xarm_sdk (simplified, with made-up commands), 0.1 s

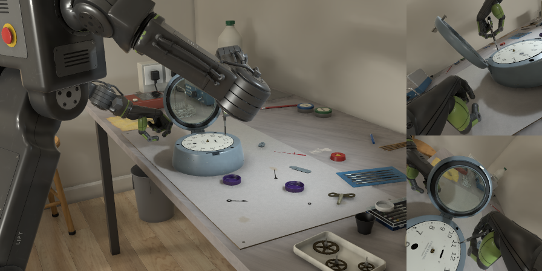R 502 -168 124, 10 1 -99, 77 64 9, 0, tips 18 35 106, 19 53 107, 7 45 63, -10 43 56, -22 42 51. L 449 45 25, 16 -34 -93, -83 47 -31, 3, tips 17 -34 107, 18 -60 107, 6 -43 74, -10 -40 66, -21 -39 59. Base. Camera -638 -989 554, 74 59 -33, 61 -79 -4
right.set_servo_cartesian([501.6, -167.9, 123.7, 175.0, 3.3, 129.4])
right.set_gripper_position(0)
right.move_thumb(17.8, 35.4, 106.2)
right.move_index(19.1, 52.6, 107.3)
right.move_middle(6.7, 44.6, 62.9)
right.move_ring(-9.7, 43.3, 55.8)
right.move_little(-21.9, 41.6, 50.6)
left.set_servo_cartesian([449.1, 45.1, 25.5, -161.5, -11.9, -123.6])
left.set_gripper_position(23)
left.move_thumb(17.4, -33.9, 106.6)
left.move_index(18.3, -59.7, 107.4)
left.move_middle(6.1, -43.4, 74.2)
left.move_ring(-10.0, -40.2, 66.2)
left.move_little(-21.4, -39.3, 59.4)
base.move(0.0, 0.0, 0.0)

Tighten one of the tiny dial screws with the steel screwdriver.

right.set_servo_cartesian([500.4, -168.5, 121.5, 175.1, 3.3, 128.9])
right.set_gripper_position(1)
right.move_thumb(19.3, 48.3, 99.6)
right.move_index(22.0, 39.8, 98.9)
right.move_ring(-9.8, 43.5, 55.7)
right.move_little(-21.5, 41.7, 50.6)
left.set_servo_cartesian([449.1, 45.3, 25.4, -161.5, -11.9, -123.6])
left.set_gripper_position(26)
left.move_thumb(17.3, -33.7, 106.7)
left.move_index(18.2, -59.8, 107.5)
left.move_middle(6.0, -43.3, 73.4)
left.move_little(-21.1, -39.3, 59.5)
